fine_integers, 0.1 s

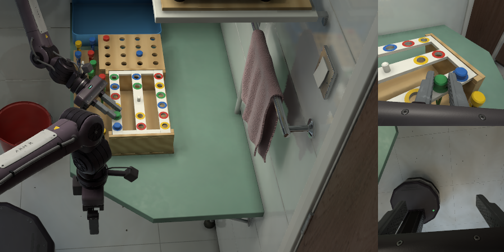R 419 -309 1063, 0 0 -100, 0 -100 0, 110. L 481 182 855, 78 -52 -35, -56 -83 0, 21. Base. Camera 446 -1114 2317, 14 64 -76, 99 -10 9
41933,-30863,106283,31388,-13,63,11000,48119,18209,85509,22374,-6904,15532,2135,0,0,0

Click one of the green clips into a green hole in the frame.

41953,-30848,106270,31389,-12,70,11000,48209,18215,85352,22381,-6903,15517,3435,-6,20,-3
